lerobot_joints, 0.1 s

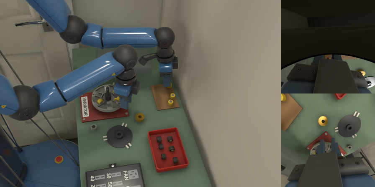R joints -38 25 79 0 -103 48, 477 96 91, 0 1 -100, -17 -99 -1, 22. L joints 7 25 70 0 -86 0, 613 277 42, 14 2 -99, 11 -99 0, 28. Torso joints 777. Base. Camera 602 -538 908, -7 64 -76, 99 16 3
{"right_j1.pos": -38.0, "right_j2.pos": 24.8, "right_j3.pos": 78.5, "right_j4.pos": 0.3, "right_j5.pos": -103.1, "right_j6.pos": 47.8, "right_grip.pos": 23, "left_j1.pos": 6.6, "left_j2.pos": 24.5, "left_j3.pos": 69.8, "left_j4.pos": 0.0, "left_j5.pos": -86.0, "left_j6.pos": 0.0, "left_grip.pos": 30, "t1.pos": 776.9, "forward.pos": 0.0, "left.pos": 0.0, "turn_left.pos": 0.0}

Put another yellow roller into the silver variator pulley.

{"right_j1.pos": -38.0, "right_j2.pos": 24.8, "right_j3.pos": 78.4, "right_j4.pos": 0.3, "right_j5.pos": -103.0, "right_j6.pos": 47.8, "right_grip.pos": 23, "left_j1.pos": 6.5, "left_j2.pos": 24.4, "left_j3.pos": 70.0, "left_j4.pos": -0.1, "left_j5.pos": -85.8, "left_j6.pos": 0.1, "left_grip.pos": 30, "t1.pos": 776.9, "forward.pos": -0.1, "left.pos": 0.0, "turn_left.pos": 0.0}
